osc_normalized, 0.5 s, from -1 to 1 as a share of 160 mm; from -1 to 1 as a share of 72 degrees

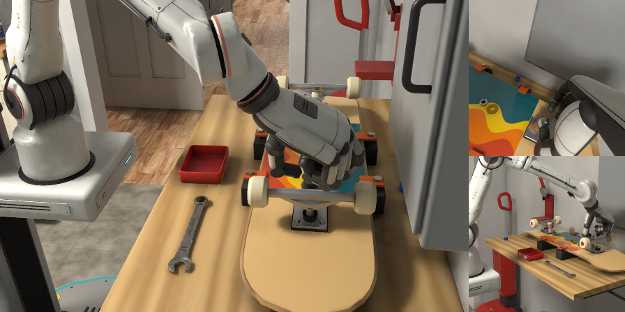R 644 -194 121, 0 22 -98, 100 -1 0, 19, tips 24 38 155, 24 96 157, 9 62 105, -14 57 94, -30 56 84. Base. Camera 647 -903 573, -16 85 -50, 99 16 -4

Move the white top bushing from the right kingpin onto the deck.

[-0.002, 0.013, -0.073, 0.000, 0.000, 0.000, 0.74, 0.003, 0.013, 0.000, 0.005, -0.015, 0.002, 0.000, 0.000, 0.000, 0.000, 0.000, 0.000, 0.000, 0.000, 0.000, 0.000, 0.000, 0.000]
